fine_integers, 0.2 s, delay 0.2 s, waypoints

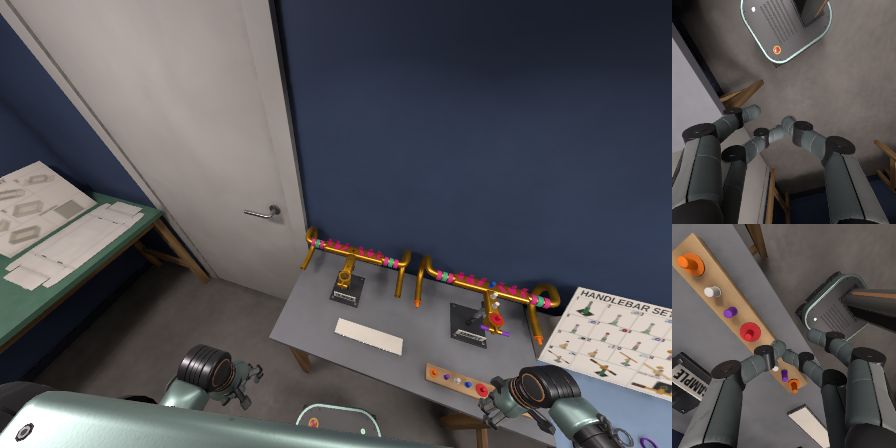R 228 -413 896, -5 5 -100, -74 66 7, 8, tips 0 -6 143, 12 33 146, -12 4 144. L 187 261 946, -1 -1 -100, -81 58 0, 8, tips 0 6 144, 12 -33 146, -12 -5 145. Base. Head 6 47. Camera 121 -6 1694, 68 8 -73, 11 -99 -1
22819,-41284,89634,12746,-28436,-1057,799,0,-638,14333,1151,3306,14618,-1152,436,14432,18739,26120,94627,14299,-27801,104,793,0,586,14378,1151,-3335,14649,-1152,-498,14479,0,0,0,1071,8215

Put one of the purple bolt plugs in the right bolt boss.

23518,-40346,89897,12714,-28373,-980,735,0,-568,14389,1152,3275,14612,-1151,420,14421,19445,27134,94191,14264,-27760,151,694,0,530,14361,1151,-3302,14644,-1151,-446,14457,4543,6922,-54,1075,8216
